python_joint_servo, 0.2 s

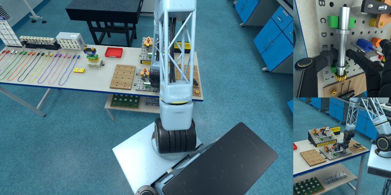R joints 30 35 2 142 16 -22 -5, 495 -252 52, 32 -26 -91, 71 -58 41, 17, tips 0 -22 176, 30 95 176, 0 19 178, -30 95 176. Torso joints 626. Camera -3 165 876, 44 -29 -85, -55 -83 0
arm.servo_j([0.519, 0.616, 0.042, 2.474, 0.284, -0.378, -0.094])
arm.gripper.move(0.017)
arm.move_thumb(0.000, -0.022, 0.176)
arm.move_index(0.030, 0.095, 0.176)
arm.move_middle(0.000, 0.019, 0.178)
arm.move_ring(-0.030, 0.095, 0.176)
torso.move(0.626)

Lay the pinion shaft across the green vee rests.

arm.servo_j([0.516, 0.605, 0.039, 2.476, 0.286, -0.368, -0.096])
arm.gripper.move(0.018)
arm.move_thumb(0.000, -0.023, 0.176)
arm.move_middle(0.000, 0.019, 0.177)
